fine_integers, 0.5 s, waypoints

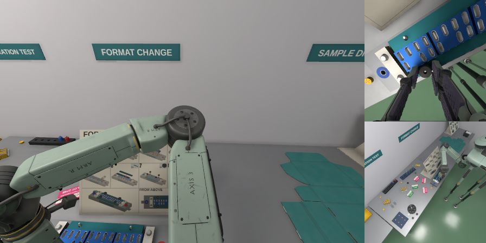R 346 355 67, 0 0 -100, -40 -92 0, 28. Base. Camera 245 15 540, 86 14 -49, 16 -99 0
34552,35488,6672,30728,-6401,-13,2800,0,0,0

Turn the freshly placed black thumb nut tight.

34522,35524,6622,31312,-2303,-36,3257,-4,16,2
